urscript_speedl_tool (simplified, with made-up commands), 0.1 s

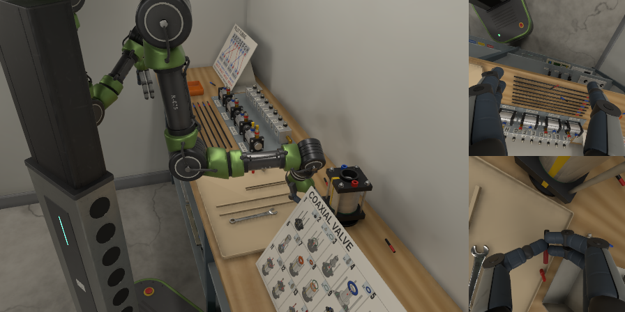R 245 842 965, 33 94 -6, 69 -29 -66, 0, tips 0 -8 130, 12 5 129, -12 8 131. L -362 657 1492, 0 100 0, -44 0 90, 126, tips 0 75 145, 12 -74 147, -12 -74 147. Base. Camera 1780, 0 55 83, 100 -1 0

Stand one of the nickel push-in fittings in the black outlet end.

right: speedl(in_tool([-0.037, -0.088, 0.119, 0.21, -0.55, 0.45]), a=5)
right: rq_move(255)
right: set_thumb([0.000, 0.000, 0.000])
right: set_index([0.000, 0.000, 0.000])
right: set_middle([0.000, 0.000, 0.000])
left: speedl(in_tool([-0.003, 0.001, 0.001, 0.00, 0.00, 0.00]), a=5)
left: rq_move(0)
left: set_thumb([0.000, 0.000, 0.000])
left: set_index([0.000, 0.000, 0.000])
left: set_middle([0.000, 0.000, 0.000])
set_base([0.000, 0.000, 0.00])
